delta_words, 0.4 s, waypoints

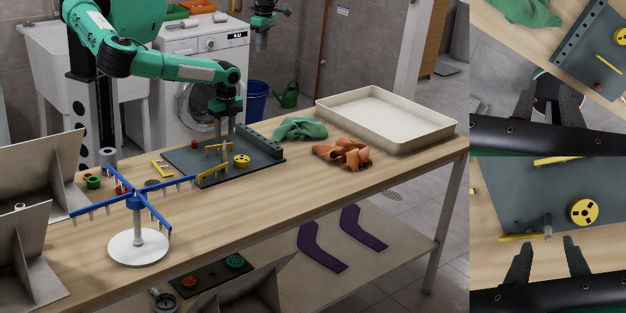R 2 855 1729, 0 100 -1, 81 0 59, 42. L 126 659 2048, 0 100 0, -51 0 -86, 31. Base. Camera 1017, 2 48 88, 100 -4 0

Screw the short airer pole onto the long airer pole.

R right 1 down 86 L right 0 tipaway 0 B500500500
